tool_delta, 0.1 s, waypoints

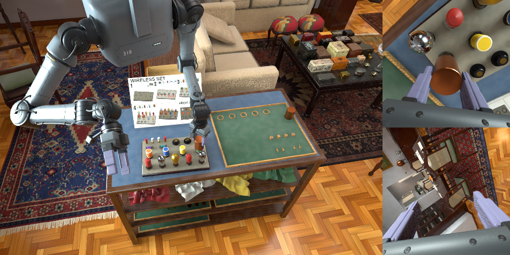R -229 735 461, 24 47 -85, 14 85 51, 94. L 46 1082 867, 0 100 0, -79 0 61, 50. Base. Camera 2030, 0 75 66, 100 0 0

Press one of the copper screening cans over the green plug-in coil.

R500499500 L500500510500500502494 B500500500
